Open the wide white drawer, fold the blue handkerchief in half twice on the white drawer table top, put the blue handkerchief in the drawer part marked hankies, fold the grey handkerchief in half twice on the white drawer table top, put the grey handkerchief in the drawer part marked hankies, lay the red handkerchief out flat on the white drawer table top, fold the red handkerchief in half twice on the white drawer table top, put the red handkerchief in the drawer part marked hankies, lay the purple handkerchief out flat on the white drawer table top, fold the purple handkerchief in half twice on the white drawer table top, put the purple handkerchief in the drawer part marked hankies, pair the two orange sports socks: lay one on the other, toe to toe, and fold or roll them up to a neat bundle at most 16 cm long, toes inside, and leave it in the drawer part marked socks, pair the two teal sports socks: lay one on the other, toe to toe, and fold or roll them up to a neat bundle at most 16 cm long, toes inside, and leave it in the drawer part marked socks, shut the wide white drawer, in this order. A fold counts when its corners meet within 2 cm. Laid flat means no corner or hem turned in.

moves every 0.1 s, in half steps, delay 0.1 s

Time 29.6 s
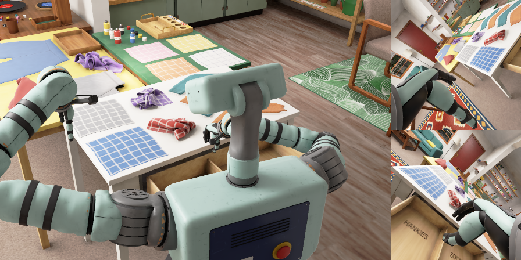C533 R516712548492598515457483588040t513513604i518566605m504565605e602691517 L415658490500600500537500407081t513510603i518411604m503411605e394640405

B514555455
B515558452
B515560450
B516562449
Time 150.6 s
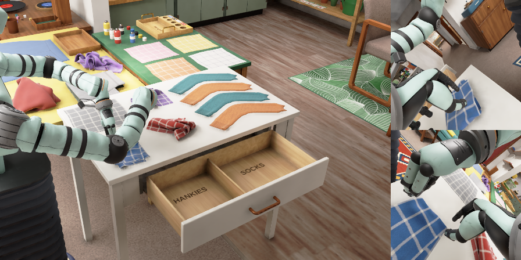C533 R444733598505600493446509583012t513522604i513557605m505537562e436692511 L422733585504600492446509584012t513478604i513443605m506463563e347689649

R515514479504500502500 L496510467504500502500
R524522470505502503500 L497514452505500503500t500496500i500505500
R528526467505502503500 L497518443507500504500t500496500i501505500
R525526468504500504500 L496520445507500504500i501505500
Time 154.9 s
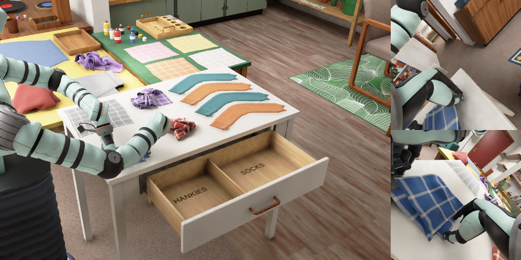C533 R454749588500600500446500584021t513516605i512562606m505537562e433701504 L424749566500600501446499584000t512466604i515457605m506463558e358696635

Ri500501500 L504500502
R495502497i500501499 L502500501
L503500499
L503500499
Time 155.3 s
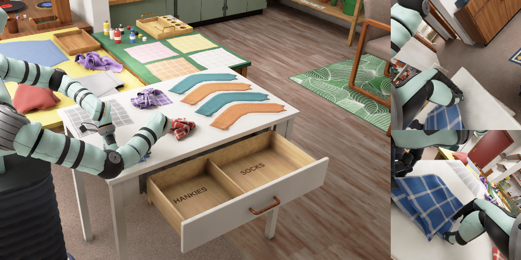C533 R454749588499600500446500584021t513516604i512562605m505537562e433701503 L426749567500600501446499584000t512466604i515457605m506463558e359696634

R497500496 L504500500
Rt501503500i501498500 L504500500t501491497i501510496
Rt501507500i501493500m500500498 L504500502t502485494i503516493m500500498
Rt501510499i501489499m500500497 L504498502t502484494i503516493
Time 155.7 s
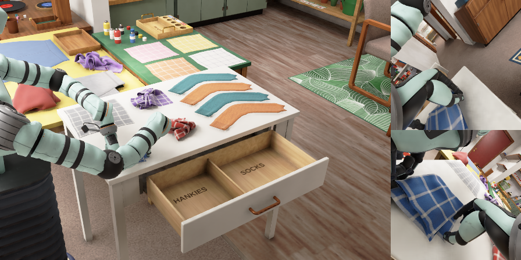C533 R454749588499600500446500584021t513516604i512563605m505537562e433701503 L427749567500600501446499584000t512466604i515458605m506463558e360696634

L504498500498498499500m500500497
R496502498i500495499m500500497 L504500500i503515493
Rt500502500i500499500 Lt503484494i503516493m500500498
R495500497t500499501i500501501m500500497 L498500499m500499498
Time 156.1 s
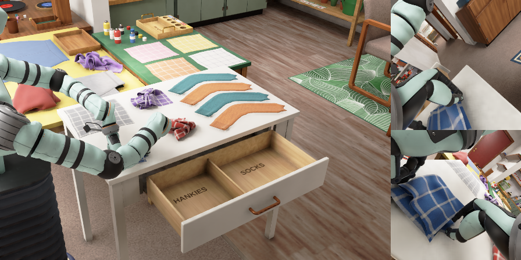C533 R454749588499600500446500584007t514525603i513553604m505537559e433701503 L429749567500600500445500584000t511465604i514459605m506463555e360696633

Ri500502501m500500499
Rt500499501 Lt504483493i503516492
Rm500500502 Li503516492
hold
Rm500500503
Rt500499500 Lt505483494i503515493
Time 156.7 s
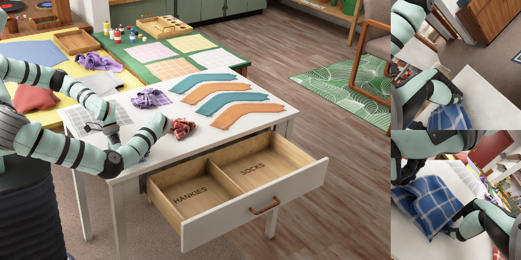C533 R454749588499600500446500584008t513525604i513554605m506537559e433701503 L430749567500600500445500584000t509465604i515460604m506462553e360696633

R496502498 L491500496t505490497i502507497m500501502
Rm500500501 L486500493t504503500i499494500m500502506
L482498491502502501500t503511501i498487501m500500507
R496500498m500500501 L482496491i498486501m500499506
L487494494i498491500m500500505
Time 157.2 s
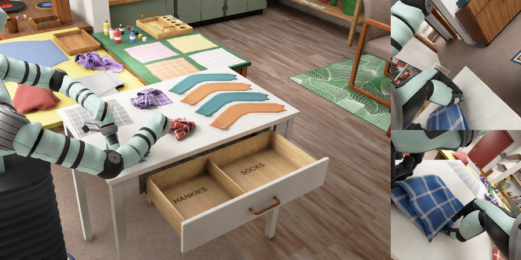C533 R454749588499600500446500584008t513525604i513554605m506537560e433701504 L427748566500600500446500584000t512470604i514452605m506463559e360696634

L491492496m500500502
Rt499499500 L495488497m500500501
L496486498
L497484501
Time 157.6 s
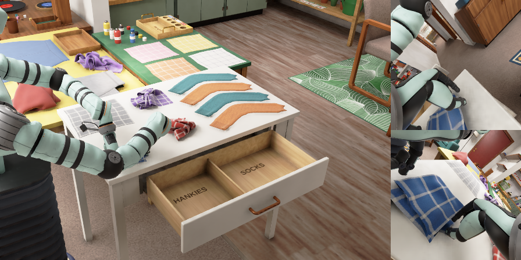C533 R454749588499600500446500584008t513525604i513554605m506537561e433701504 L426746565500600500446500584008t512475605i513446605m506463562e360695634

L499482502
L500484500
L500490500
L497496501
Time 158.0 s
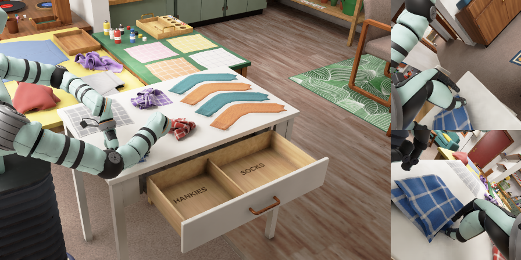C533 R454749588499600500446500584008t513525604i513554605m506537561e433701504 L427743566500600500446500584008t512475605i513446605m506463562e361692635

Rm500500501
L495500497
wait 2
L496500500501500498500
L492500503498494495500
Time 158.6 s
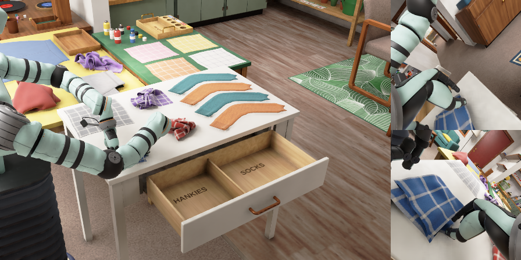C533 R454749588499600500446500584008t513525604i513554605m506537562e433701504 L427742566500600500446500584008t512475605i513446605m506463562e361692635

L489500504494488490500
L487502507491482487500
L484504510488478483500
L482502509487476480500
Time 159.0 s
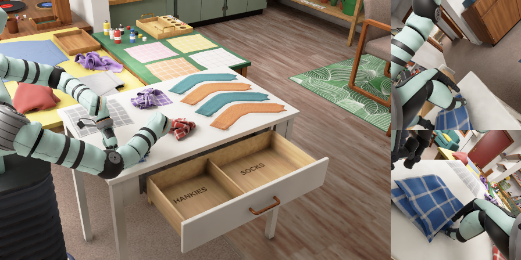C533 R454749588499600500446500584008t513525604i513554605m506537562e433701504 L426742567508600495438509578008t512475605i513446605m506463562e353698639

L484502505487476480500
L487504504487476480500
R497502496 L487504503487478480500
L489504504487478480500
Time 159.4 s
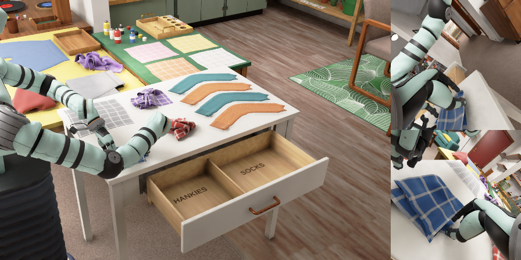C533 R454749588499600500446500584008t513525604i513554605m506537562e433701504 L424742569524596489427526563008t512475605i513446605m506463562e341710639

L489504504487476480500
R496500498 L490504502487476480500
L491504500487476480500
L492506498487476480500
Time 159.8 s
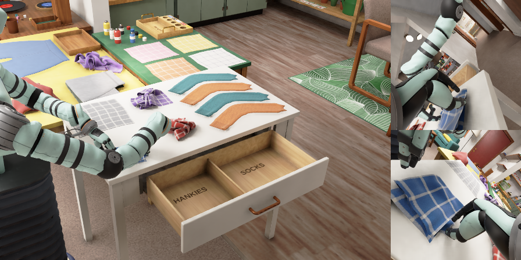C533 R454749588499600500446500584008t513525604i513554605m506537562e433701504 L423742570538591485423541549008t512475605i513446605m506463562e330720634

R497502496 L492504498487476480500
L494504499487476480500
R497500496 L495506497487476480500
L495508497488480483500
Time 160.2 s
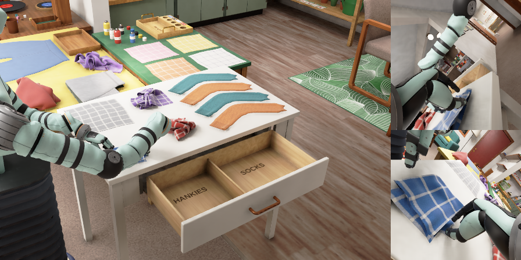C533 R454749588499600500446500584008t513525604i513554605m506537562e433701504 L423742571554583485422555529008t512475605i513446605m506463562e317731621

L497508496492484485500
R496502498 L502514496496490491500
L504520497
L506520496
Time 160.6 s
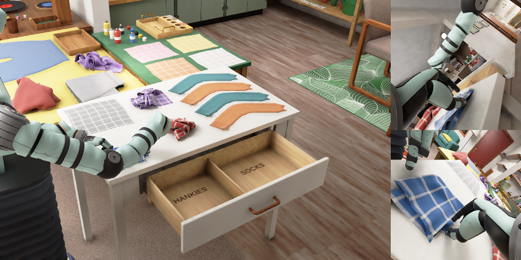C533 R454749588499600500446500584009t513525604i513555605m506537562e433701504 L423744571563576487425565516008t512475605i513446605m506463562e309737608

L506516496
L508510497
R497500496 L509504496
L509502496t500501499
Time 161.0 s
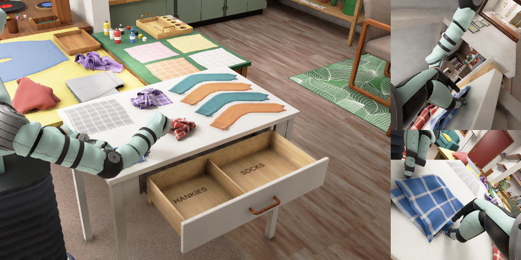C533 R454749588499600500446500584009t513524604i514554605m506537562e433701504 L425747570563576487425565516008t512475605i513446605m506463562e310737606

L511502496t500502499
L512502495
L512502495
L508502497
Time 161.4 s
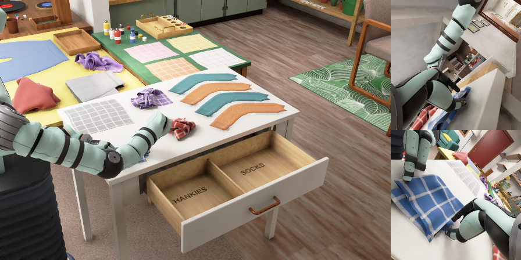C533 R454749588499600500446500584009t513524604i513555605m506537562e433701504 L428747569563576487425565516009t512475604i513446605m506463562e313737606

L504502497t500502501
L502502496
Lt501502501
R496502498
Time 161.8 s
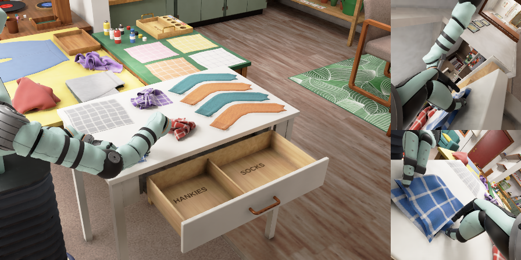C533 R454749588499600500446500584009t513524604i513554605m506537562e433701504 L430747569563576487425565516008t513475604i513446605m506463562e315737605

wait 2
Lt500500501i500502501
Lt500497500i500504500
Lt500496500i501505500
Lt500495500i501506500
R496500498 Lt500496500i501505500
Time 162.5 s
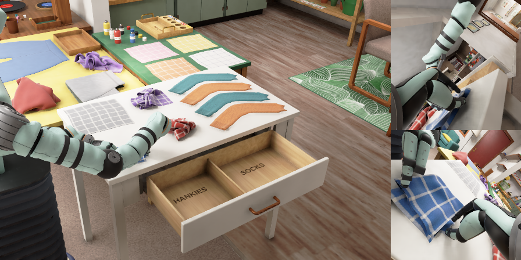C533 R454749588499600500446500584009t513524604i514554605m506537562e433701504 L430747569563576487425565516004t513473604i513449605m506463562e315737605

Lt500496500i501506500
Lt500496500i501506499
Lt500496500i501506499
R496500496 Lt500495500i501505499
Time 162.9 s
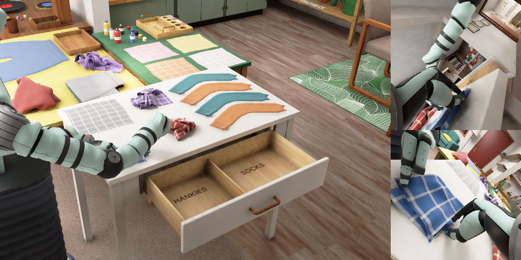C533 R454749588499600500446500584009t513524604i514554605m506537562e433701504 L430747569563576487425565516000t513468605i514455606m506463562e315737605

Lt500494500
Lt500493499i500506498
Lt500493498
R496502498 Lt501487495i502513495m500500499
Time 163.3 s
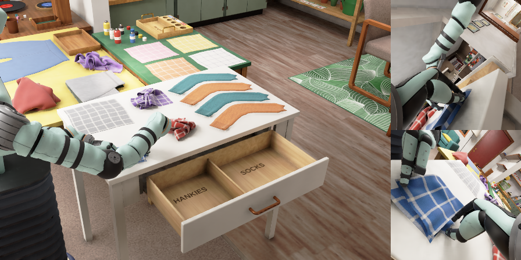C533 R454749588499600500446500584009t512524604i513555605m506537562e433701504 L430747569563576487425565516000t512467606i514455606m506463562e315737605

Lt503482493i504519492m500500497
R496500498 Lt502480492i503521491
Li503520491m500500497
Lm500500497
hold
Lm500500497
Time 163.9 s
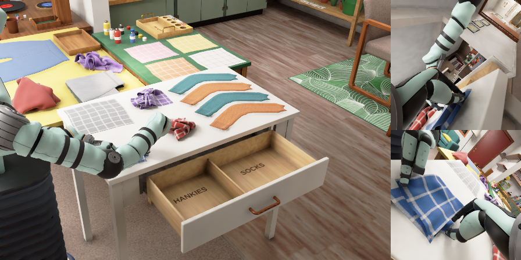C533 R454749588499600500446500584009t512524604i513554605m506537562e433701504 L430747569563576487425565516000t512467606i514456606m506463557e315737605

L496500498
L498492499m500500498
L498484499m500500498
L497480501m500500498
L499480502m500499498
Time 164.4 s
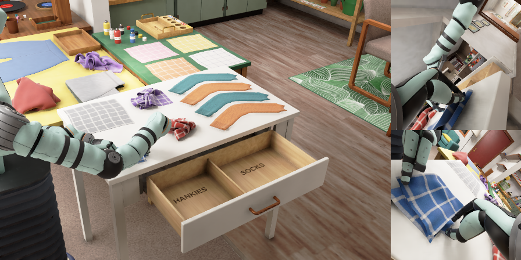C533 R454749588499600500446500584009t512524604i513554605m506537562e433701504 L430745569563576487425565516000t512467606i514456606m506463554e315737606

L500480500
L498484499
L498490499
hold
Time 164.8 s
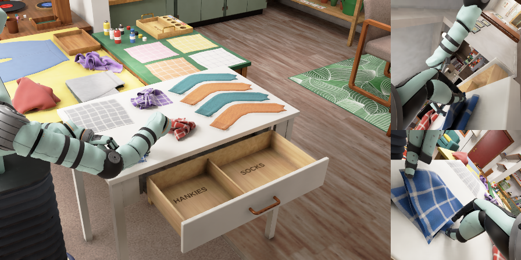C533 R454749588499600500446500584009t512524604i513554605m506537562e433701504 L430741570563576487425565516000t512467606i514456606m506462553e317736607

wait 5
L498502499
hold
hold
L496502498
L497502496
L500502496501498503500
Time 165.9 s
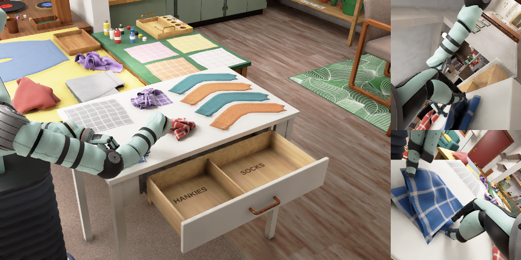C533 R454749588499600500446500584009t512524604i513554605m506537562e433701504 L430741570563576487425565516000t512467606i514456606m506462553e317736607

L503502495501496503500
L506502492501494503500
L507502490501494503500
L507504490501492503500
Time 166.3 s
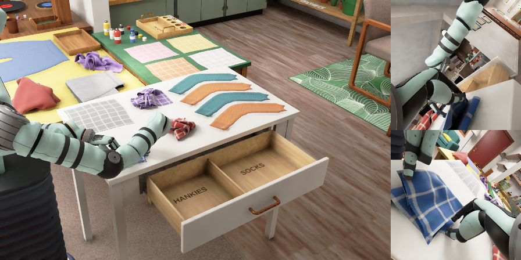C533 R454749588499600500446500584009t512524604i513554605m506537562e433701504 L432741568562578489424563514000t512467606i514456606m506462553e318736604

L506506492501492503500
L504504491499492502500e524496487
L506504492499492502500
L505506494501492503500
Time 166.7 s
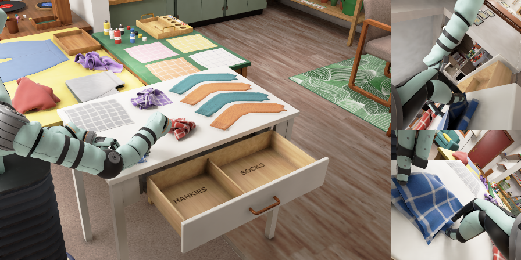C533 R454749588499600500446500584009t512524604i513554605m506537562e433701504 L434741567561579493422562509000t512467606i514456606m506462553e319737598

L503508495501492503500
L503508495501492503500
L503512495501492503500
L503512495501494503500
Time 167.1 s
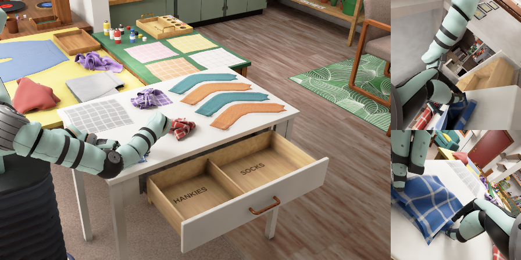C533 R454749588499600500446500584009t512524604i513554605m506537562e433701504 L436743566560580497420560504000t512467606i514456606m506462553e320737592

L502512496501494503500e523494503
R496502498 L499512497499494502500e523494512
L498508499e522496513
L498504499502498501500e521496512
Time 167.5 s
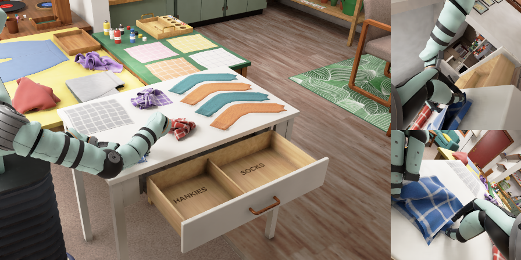C533 R454749588499600500446500584009t513524604i514554605m506537562e433701504 L436745565559581499419559501000t512467606i514456606m506462553e321737589

R496500498 Le521496512
L498502499500500500500
hold
hold
Ri499501500
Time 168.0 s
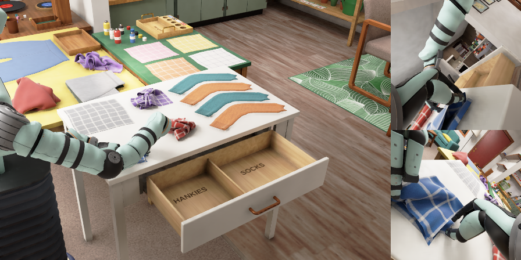C533 R454749588499600500446500584009t512524604i513555605m506537562e433701504 L436746565558581500419558500000t512467606i514456606m506462553e321737589

Rt500497501i499503501
Rt500494501i499506501
Rt500491500i500508500m500500501
Rt500492500i500508500
Rt500493500i500507500
Rt501494500i500505500
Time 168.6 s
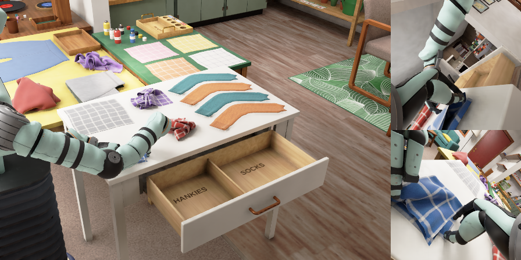C533 R454749588499600500446500584020t512517604i513562605m506537562e433701504 L436746565558581500419558500000t512467606i514456606m506462553e321737589

hold
Ri500503500
hold
Rt500499500
Rt500506500i500496500m500500499
Rt501512499i501490499m500500497
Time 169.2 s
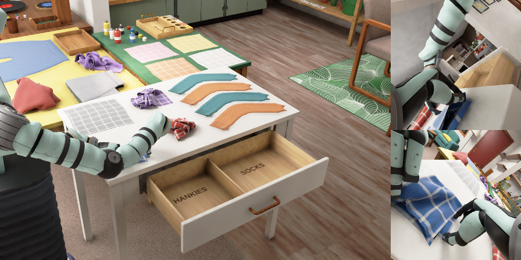C533 R454749588499600500446500584024t513514604i513565605m506537563e433701504 L436746565558581500419558500000t512467606i514456606m506462553e321737589

Rt501516498i501486498
Rt501511498m500500497
Rt500505499i500495499m500500497
Rt499500501i499500501
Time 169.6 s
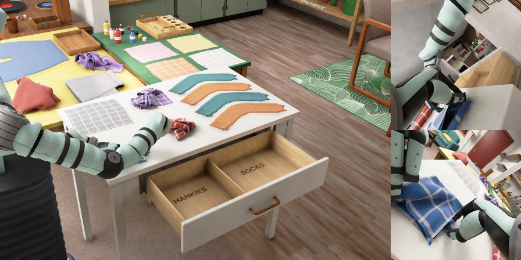C533 R454749588499600500446500584005t514527603i514552603m506537559e433701504 L437746565558581500419558500000t512467606i514456606m506462553e321737589

Rt499498501i499502501m500500497
Rt499498501
Rm499500500
R496498498t500498501i500502501m500500502
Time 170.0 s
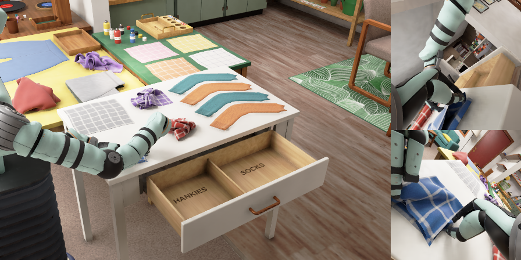C533 R454749588499600500446500584005t513527603i513553604m506537556e433701504 L436746565558581500419558500000t512467606i514456606m506462553e321737589

R496494498m500500503
R499490497
R501486498m500500502
R501482498501500498500t500493500i500505500m500499503
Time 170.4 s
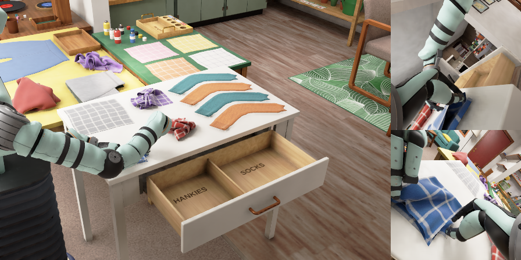C533 R455748588499600500446500584008t513525604i513555605m506537559e433700504 L437746566558581500419558500000t512467606i514456606m506462553e321737589

R501480498t500490500i500509500
R500482496m500500502
R501482494m500501502
R504484491
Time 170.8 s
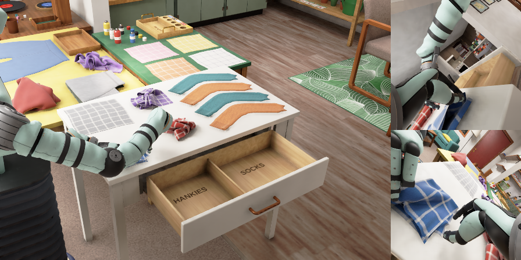C533 R456744587500600500446500584021t513516604i513563605m506536561e434699503 L436746565558581500419558500000t512467606i514456606m506462553e321737589

R504484488
R504484488
R503488490
R500492491
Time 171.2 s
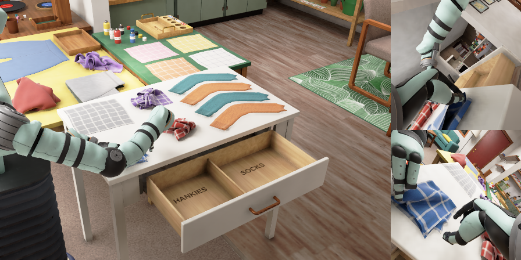C533 R458741585500600500446500584022t513515604i513564605m506537563e436697502 L437746565558581500419558500000t512467606i514456606m506462553e321737589

hold
R496498498
hold
hold
L495494502499502502500
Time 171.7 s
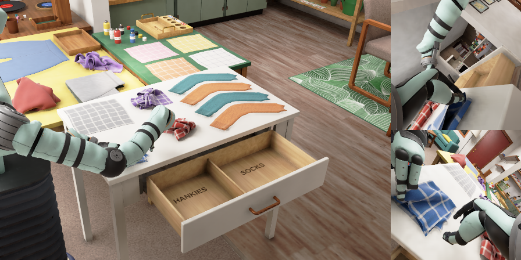C533 R458740585500600500446500584022t513515604i513564605m506537563e436697501 L437746565558581500419558500000t512467606i514456606m506462553e321737589

L494488504501504503500
L495482506500506504500
L494476508499508506500
L491474509501510507500e533488550
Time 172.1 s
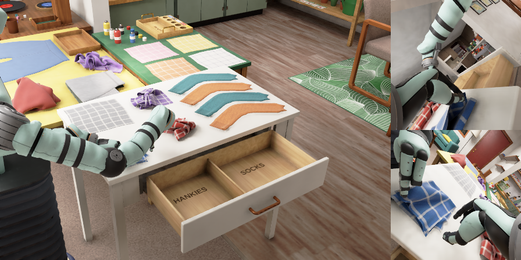C533 R458740585500600500446500584022t513515604i513564605m506537563e436697501 L436742567556583498417556503000t512467606i514456606m506462553e322737592

L491476509501510507500e535484555
L490478511501508507500e534482557
L490478511501508507500e536478558
L490478511502510510500e541472565
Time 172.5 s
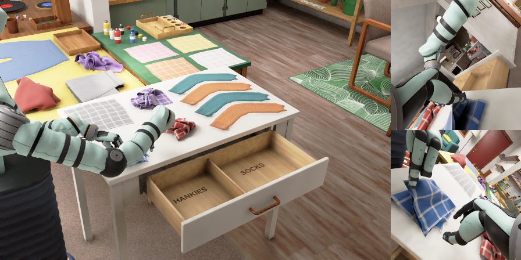C533 R458740585500600500446500584022t513515604i513564605m506537563e436697501 L434737569551586495415551509000t512467606i514456606m506462553e326735602

L490478511503512513500e547464571
L489480513504512515500e547462563
L491480513504514518500e544464551
L491480513504514518500e541464543
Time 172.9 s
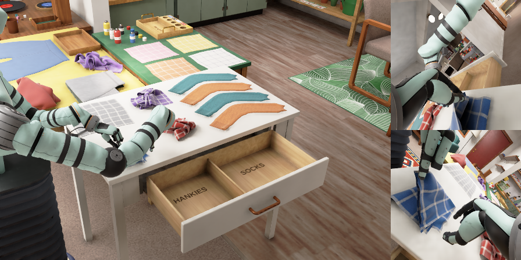C533 R458740585500600500446500584022t513515604i513564605m506537563e436697501 L433732572542591493411542517000t512468606i514456606m506462553e332730614

L488480514504514518500
L488480514504514518500
L489482517504512518500
L489482517504512515500
